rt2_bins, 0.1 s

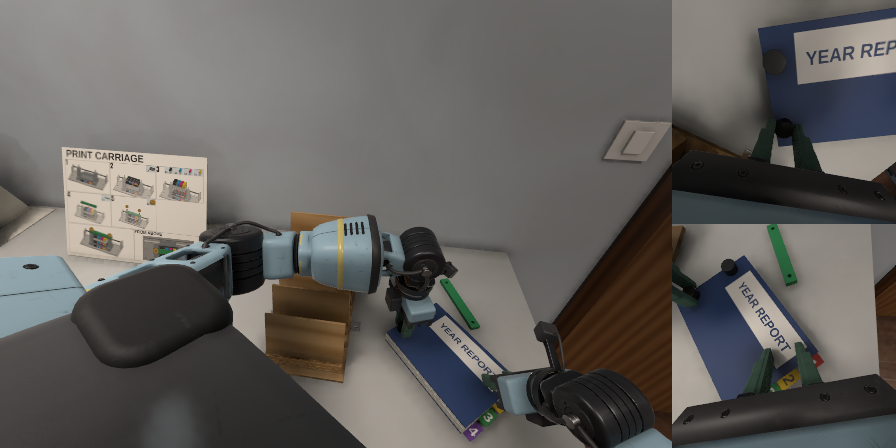R 516 -5 47, 37 41 -83, 74 -68 0, 31. L 504 187 46, -1 0 -100, -63 -78 0, 24. Base. Head 40 38. Camera 122 55 619, 60 50 -62, 64 -77 0

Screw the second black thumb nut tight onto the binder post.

0 128 128 128 128 128 128 185 128 128 128 128 128 87 255 128 128 128 128 128
